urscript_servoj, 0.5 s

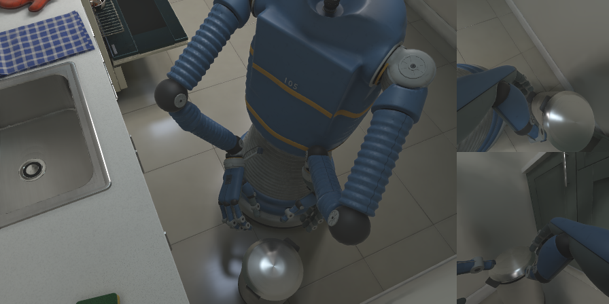R joints 72 -2 20 101 -34 79 13, 431 119 455, 10 75 -66, 95 11 28, 50, tips 26 37 198, 37 113 200, 7 113 199, -22 114 194. L joints 70 18 28 128 25 86 114, 303 266 432, 76 -7 -64, 51 -55 66, 130, tips 26 3 198, 37 -153 199, 7 -153 200, -22 -154 194. Torso joints 108. Camera 899 373 1863, -39 -33 -86, -67 75 2
servoj([1.2640, -0.0376, 0.3479, 1.7635, -0.5987, 1.3745, 0.2326]) # right
rq_move(171) # right
set_thumb([0.026, 0.037, 0.198]) # right
set_index([0.037, 0.113, 0.200]) # right
set_middle([0.007, 0.113, 0.199]) # right
set_ring([-0.022, 0.114, 0.194]) # right
servoj([1.2167, 0.3090, 0.4948, 2.2406, 0.4408, 1.4933, 1.9927]) # left
rq_move(39) # left
set_thumb([0.026, 0.003, 0.198]) # left
set_index([0.037, -0.153, 0.199]) # left
set_middle([0.007, -0.153, 0.200]) # left
set_ring([-0.022, -0.154, 0.194]) # left
set_torso([0.108])

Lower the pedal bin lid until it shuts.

halt
